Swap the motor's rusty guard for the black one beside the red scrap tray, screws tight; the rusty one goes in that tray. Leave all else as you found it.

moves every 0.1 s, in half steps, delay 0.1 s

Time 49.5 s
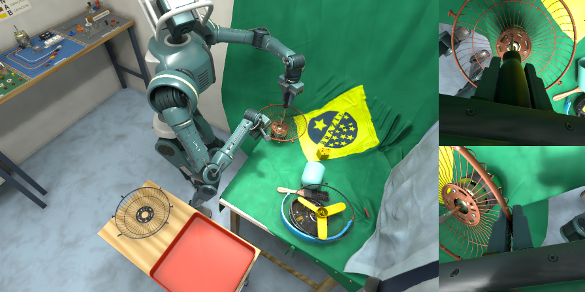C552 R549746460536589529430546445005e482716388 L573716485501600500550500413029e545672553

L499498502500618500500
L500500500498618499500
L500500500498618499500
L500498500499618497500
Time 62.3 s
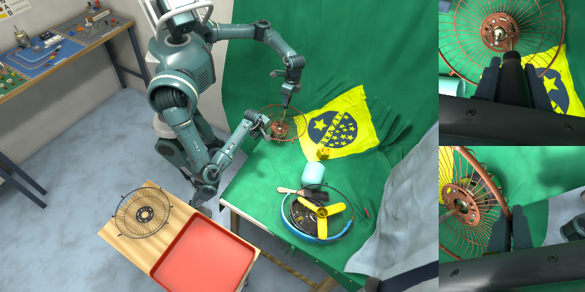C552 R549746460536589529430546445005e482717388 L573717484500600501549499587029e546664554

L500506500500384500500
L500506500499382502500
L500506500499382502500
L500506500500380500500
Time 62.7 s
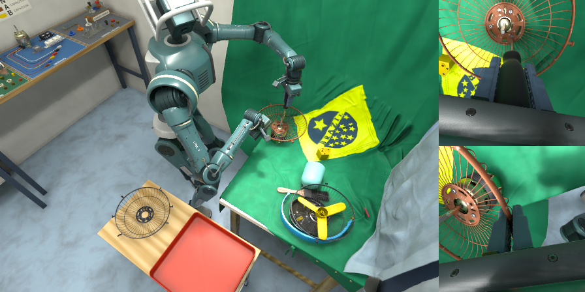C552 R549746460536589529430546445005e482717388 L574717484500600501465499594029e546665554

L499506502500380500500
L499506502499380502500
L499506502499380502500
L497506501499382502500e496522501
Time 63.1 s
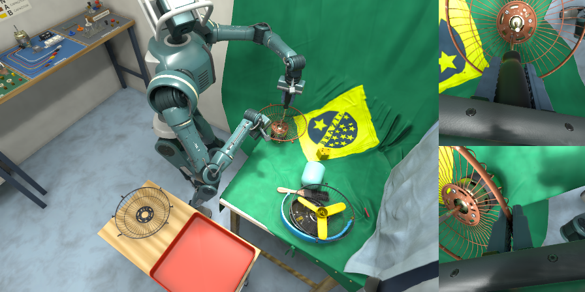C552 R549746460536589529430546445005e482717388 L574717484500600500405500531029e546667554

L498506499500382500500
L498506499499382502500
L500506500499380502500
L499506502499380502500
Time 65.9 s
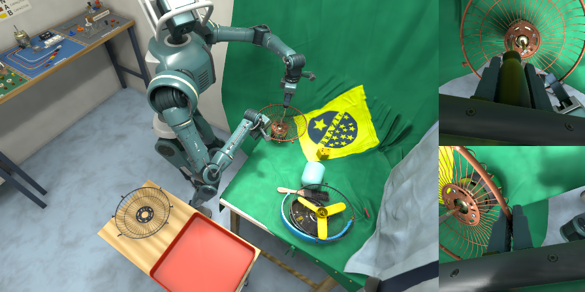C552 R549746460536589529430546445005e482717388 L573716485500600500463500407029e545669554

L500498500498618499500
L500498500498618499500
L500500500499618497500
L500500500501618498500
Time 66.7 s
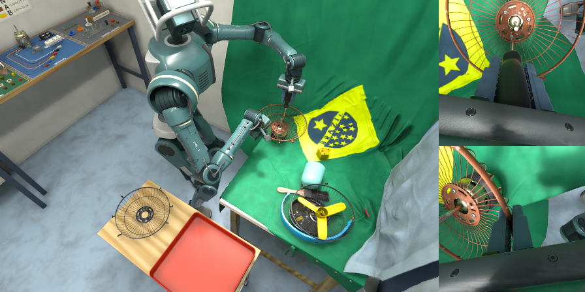C552 R549746460536589529430546445005e482717388 L574715485500600500417500556029e546665554

L500500500498618499500
L499500502500618500500
L500498500500618500500
L500498500501616498500
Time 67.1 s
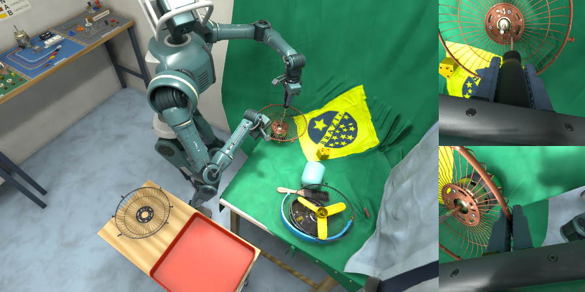C552 R549746460536589529430546445005e482717388 L573716485500600500493500600029e546664554

L498502499501612498500
L498506499500594500500
L500508500500518500500
L500510500500438500500
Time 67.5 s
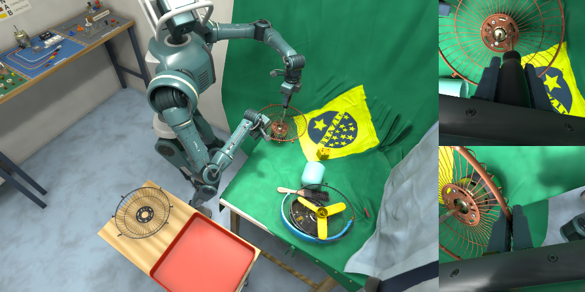C552 R549746460536589529430546445005e482717388 L573716484500600500560500580029e546663554

L500506500500396500500
L500506500499384502500
L500506500499380502500
L500506500500380500500
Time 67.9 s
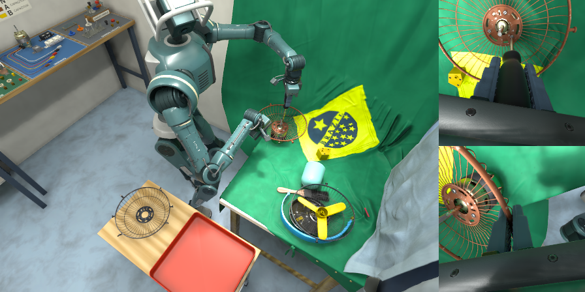C552 R549746460536589529430546445005e482717388 L574717484500600500487500599029e546664554

L500506500500380500500
L500506500499382502500
L499506502499380502500
L499506502500380500500
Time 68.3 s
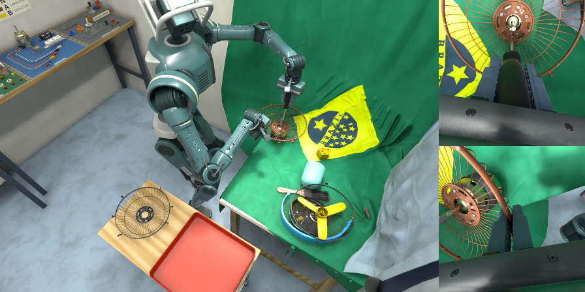C552 R549746460536589529430546445005e482717388 L574717484500600500415500552029e546666554

L497506501500380500500
L500506500499380502500
L500506500499382502500
L500506500499380502500
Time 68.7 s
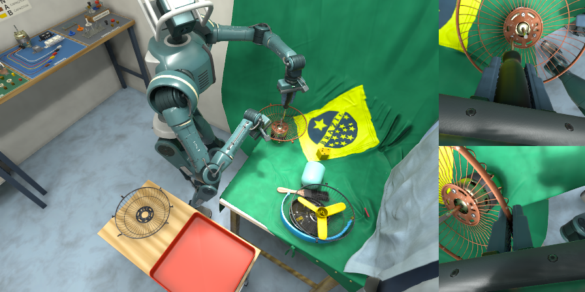C552 R549746460536589529430546445005e482717388 L574717485500600500406500466029e546667554

L497506501499380502500
L497506501499380502500
L498506499499380502500
L498506499499380502500
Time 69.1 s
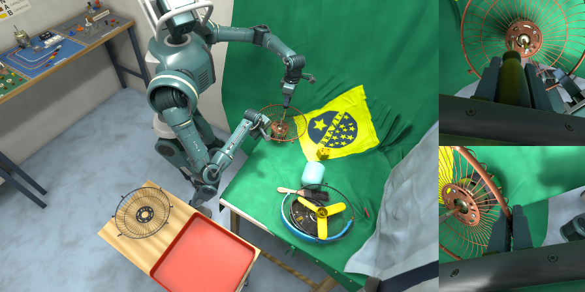C552 R549746460536589529430546445005e482717388 L574717485500600500468500405029e545669554

L498506499499380502500
L498506499499382502500e494524498
L498506499499382502500
L498506499499382502500
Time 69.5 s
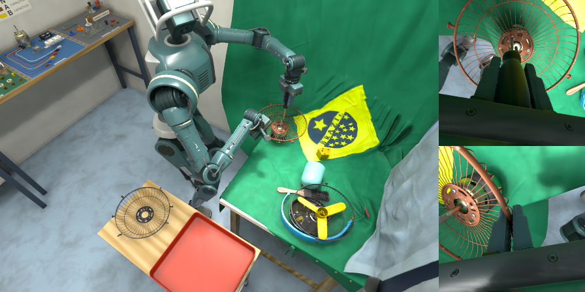C552 R549746460536589529430546445005e482717388 L574717485500600500554500416029e545672553

L498504499499394502500
L498502499499410502500
L498502499500446500500
hold
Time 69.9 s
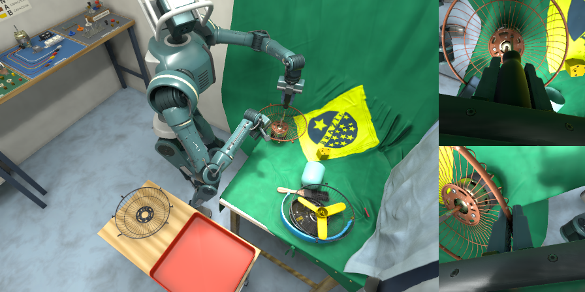C552 R549746460536589529430546445005e482717388 L573717485501600500596500473029e544675552

hold
L500502500
L500502500497506501500
L500496500497536501500
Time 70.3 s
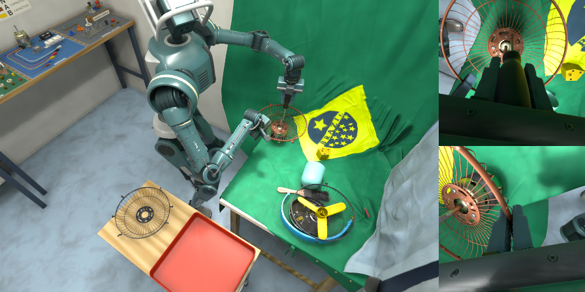C552 R549746460536589529430546445005e482717388 L573717485501600500597499475029e544676552

L500490500500572500500
L500490500501598498500
L500494500498612499500
L500498500498616499500
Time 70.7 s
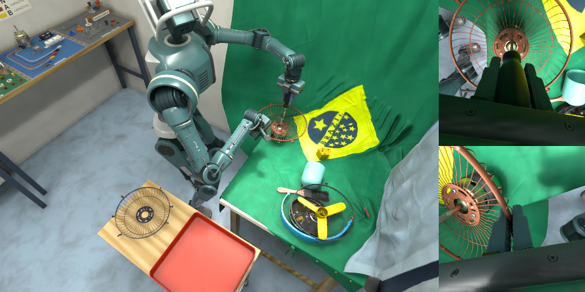C552 R549746460536589529430546445005e482717388 L573715485500600500567500426029e544673553

L500500500501618498500
L500498500501618498500
L500498500500618500500
L502498501498618499500
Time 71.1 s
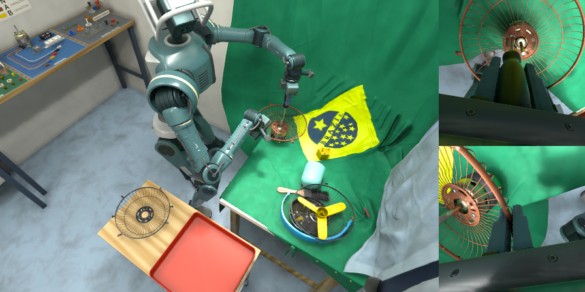C552 R549746460536589529430546445005e482717388 L573715485500600500485500401029e545670553

L500500500499618497500
L500500500499618497500
L500500500500618500500
L500498500500618500500
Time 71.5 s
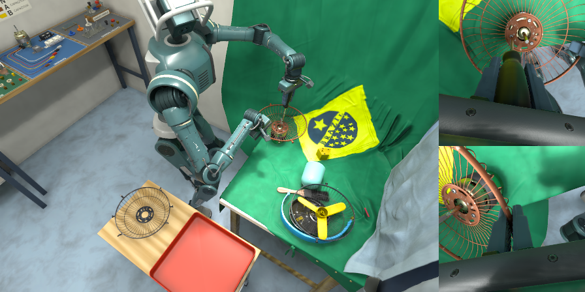C552 R549746460536589529430546445005e482717388 L574715485500600500413500450029e545668554

L500498500501618498500
L498500499501618498500
L498500499500618500500
L500498500500618500500
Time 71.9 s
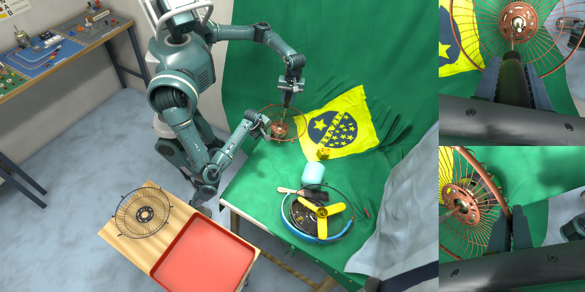C552 R549746460536589529430546445005e482717388 L573715484500600500407500536029e546666554

L500500500498620499500
L500500500498620499500
L500498500501618498500
L498498499501618498500
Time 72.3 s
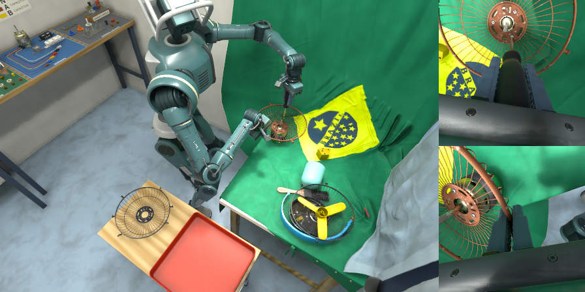C552 R549746460536589529430546445005e482717388 L574715484500600500471500596029e546664554

L498500499500618500500
L499502502500612500500
L500504500500594500500
L500508500500518500500
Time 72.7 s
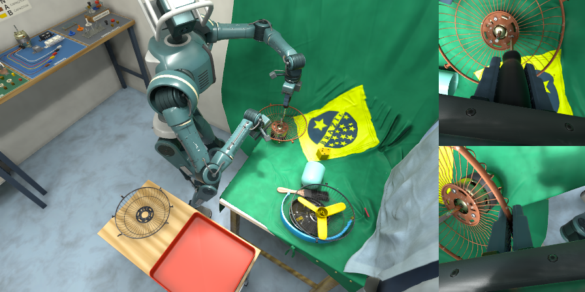C552 R549746460536589529430546445005e482717388 L573716485500600500553500585029e546663554

L500510500500436500500
L500508500500396500500
L500506500500384500500
L500506500499382502500
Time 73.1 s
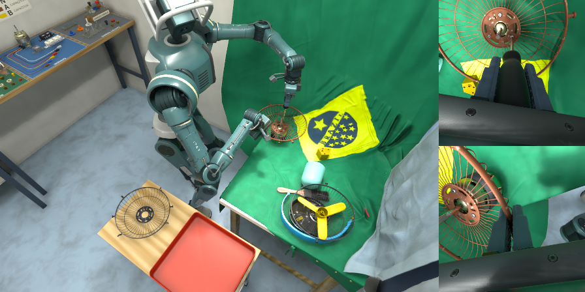C552 R549746460536589529430546445005e482716388 L573717484500600501510499600029e546664554

L500506500499380502500
L500506500500380500500
L500506500500380500500
L500506500499382502500
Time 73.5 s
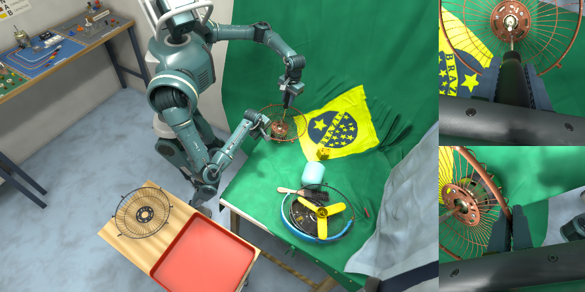C552 R549746460536589529430546445005e482717388 L574717484500600501428500569029e546665554

L499506502499382502500
L497506501500382500500
L497506501500380500500
L500506500499380502500
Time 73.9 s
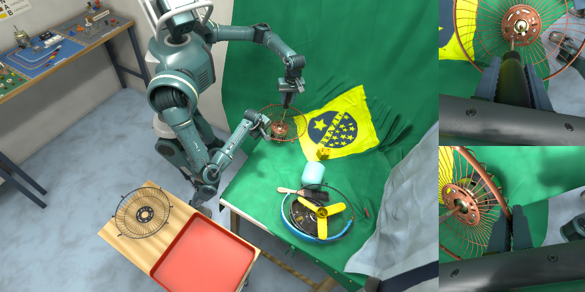C552 R549746460536589529430546445005e482717388 L574717485500600500401500488029e546667554

L500506500499380502500
L498506499499380502500
L497506501499382502500
L498506499499382502500e496520499
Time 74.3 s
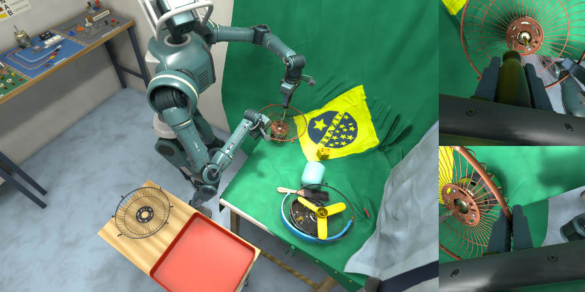C552 R549746460536589529430546445005e482717388 L574717485500600500448500415029e545669554

L498506499499380502500
L498506499499380502500
L498506499499380502500
L498506499499380502500
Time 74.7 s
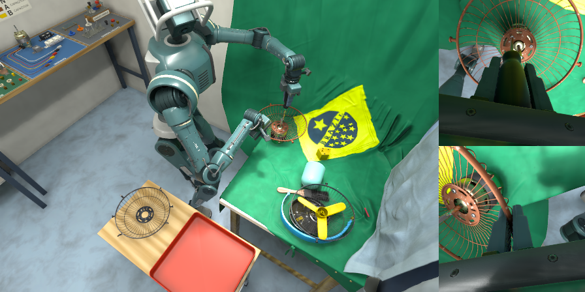C552 R549746460536589529430546445005e482717388 L574717485500600500534500406029e545672553

L498506499499384502500
L498504499499394502500
L498502499499410502500
L498502499500448500500
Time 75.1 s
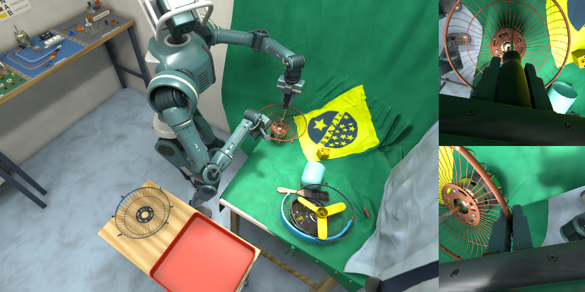C552 R549746460536589529430546445005e482717388 L573717485501600500592500461029e544675552

L498502499500482500500
L500502500
hold
L500502500500506500500
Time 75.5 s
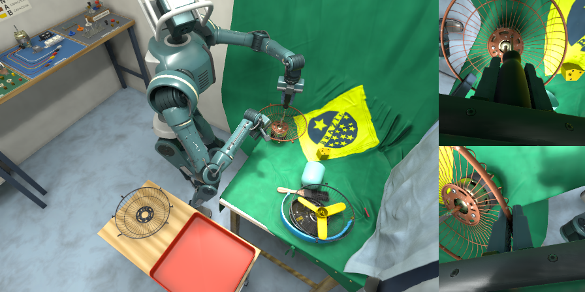C552 R549746460536589529430546445005e482717388 L573717485501600500597499476029e544676552

L500496500500536500500
L500490500498572499500
L500490500498598499500
L500494500500612500500
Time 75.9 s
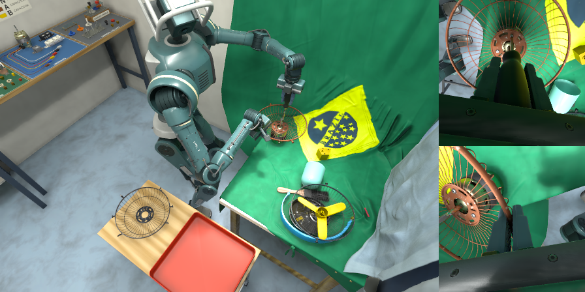C552 R549746460536589529430546445005e482717388 L573715485500600500582499442029e544675553

L500498500501616498500
L500500500499618497500
L500498500498618499500
L500498500500618500500
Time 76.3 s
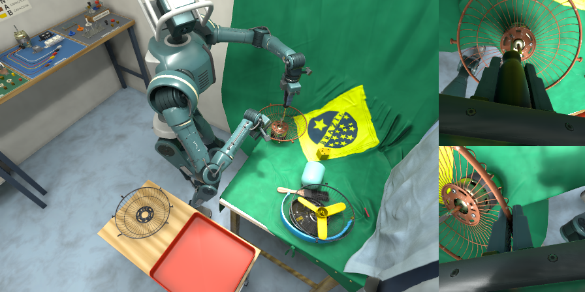C552 R549746460536589529430546445005e482717388 L573715485500600499507499400029e545671553

L500498500501618498500
L500500500501618498500
L500500500500618500500
L500500500498618499500
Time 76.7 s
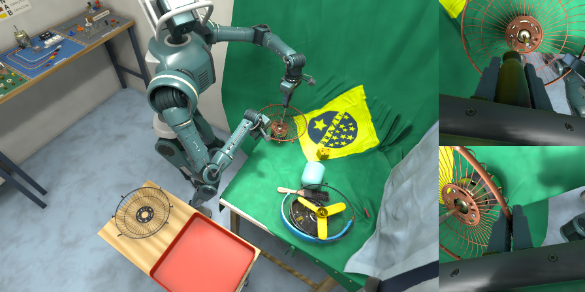C552 R549746460536589529430546445005e482717388 L574715485500600500426500432029e545669554

L500498500498618499500
L500498500501618498500
L500500500501618498500
L498500499500618500500
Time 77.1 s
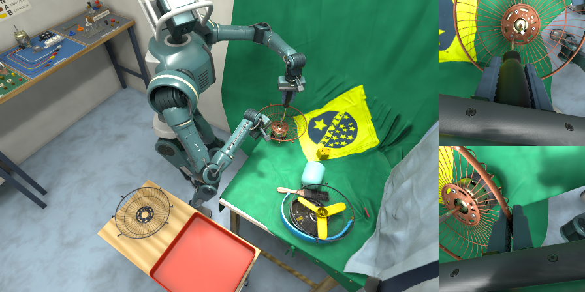C552 R549746460536589529430546445005e482717388 L574715485500600500401500515029e546666554

L500498500500618500500
L500500500498618499500
L498500499498618499500
L498498499501618498500
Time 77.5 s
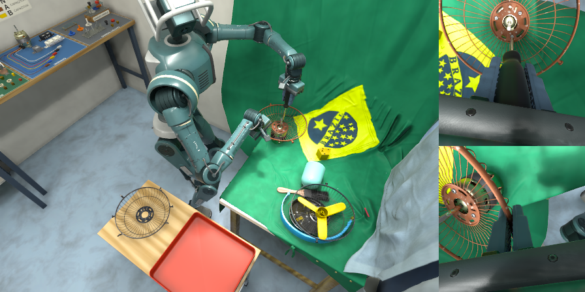C552 R549746460536589529430546445005e482717388 L574715484500600500450500587029e546665554

L500498500501618498500
L500500500500616500500
L499502502500612500500
L500504500501594498500
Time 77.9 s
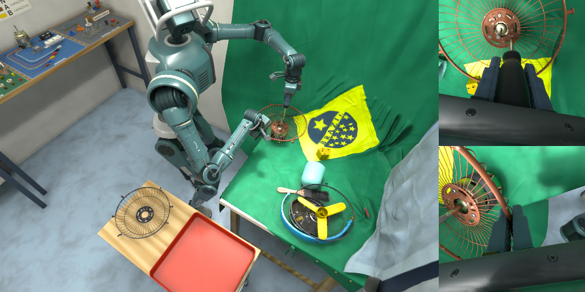C552 R549746460536589529430546445005e482717388 L573715484500600500535500594029e546663554

L500508500500518500500
L500510500500436500500
L500508500500396500500
L500506500500386500500
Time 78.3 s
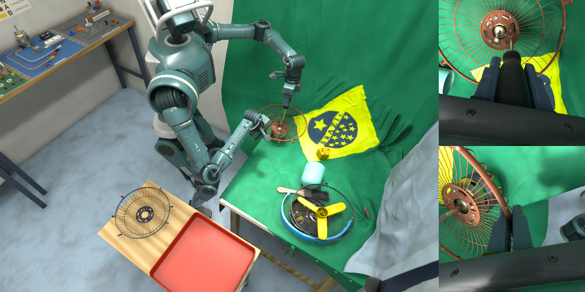C552 R549746460536589529430546445005e482717388 L573716484500600501531499595029e546664554

L500506500500382500500
L500506500499380502500
L500506500499380502500
L500506500500380500500
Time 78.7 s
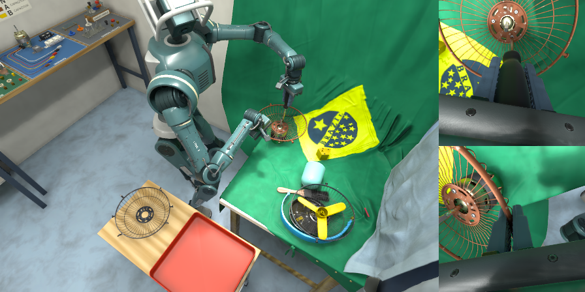C552 R549746460536589529430546445005e482717388 L574716484500600500446499584029e546665554

L498506499500380500500
L499506502500380500500
L499506502499380502500
L499506502499382502500e496522501
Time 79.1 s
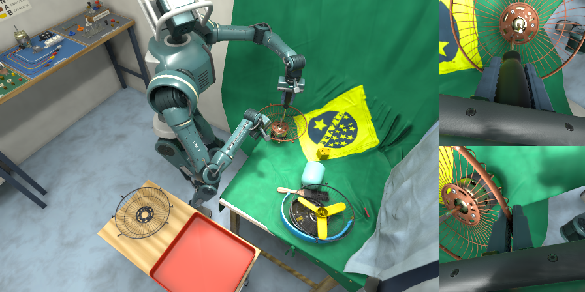C552 R549746460536589529430546445005e482717388 L574716484500600500400500509029e546667554

L498506499499382502500
L498506499500380500500
L498506499499380502500
L499506502499380502500
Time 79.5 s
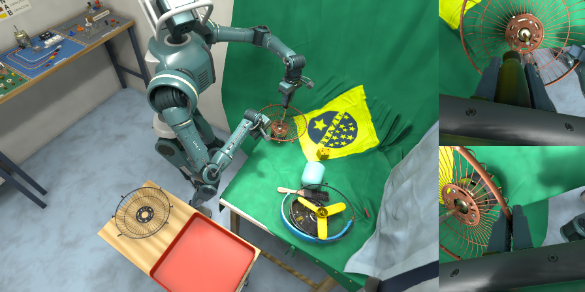C552 R549746460536589529430546445005e482716388 L574716485500600500430500428029e545670553

L498506499499380502500
L498506499499380502500
L498506499499382502500
L498506499499380502500
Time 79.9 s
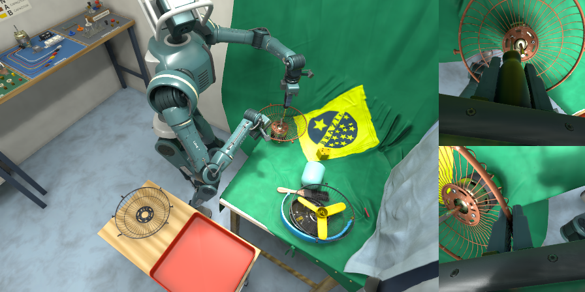C552 R549746460536589529430546445005e482716388 L574716485500600500513500401029e545672553

L498506499499380502500
L498506499499384502500
L498504499500394500500
L499502497500410500500
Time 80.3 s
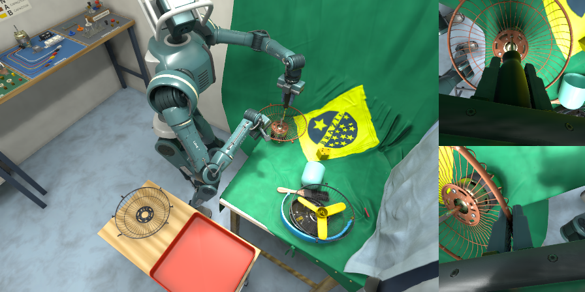C552 R549746460536589529430546445005e482716388 L573716485500600500584500446029e544675552

L500502500499446502500
L500502500
hold
hold
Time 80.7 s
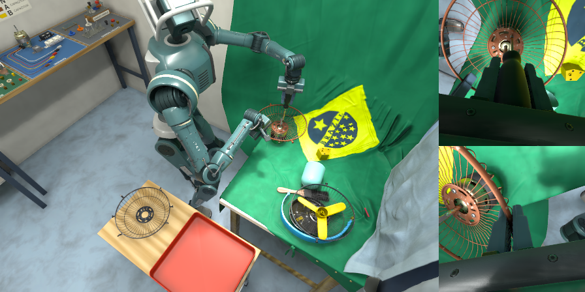C552 R549746460536589529430546445005e482716388 L573716485500600500597500476029e544677552

L498496499498536499500
L498490499498576499500e507470511
L500490500500600500500
L502494501500612500500
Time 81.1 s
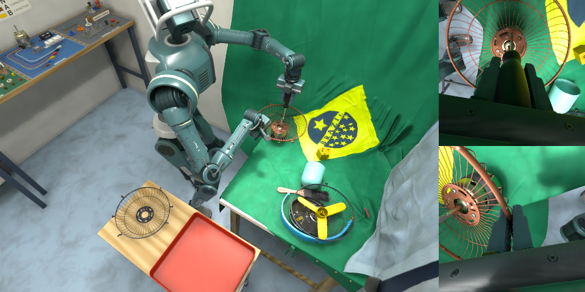C552 R549746460536589529430546445005e482717388 L573715485500600500582499442029e544674553

L500498500500616500500
L500498500499618497500
L500500500499618497500
L500500500499618497500
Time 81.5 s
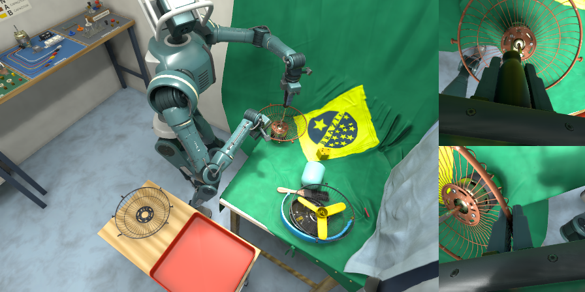C552 R549746460536589529430546445005e482717388 L573715485500600500507500400029e545670553

L500500500500618500500
L500498500500618500500
L500498500501618498500
L500500500499618497500
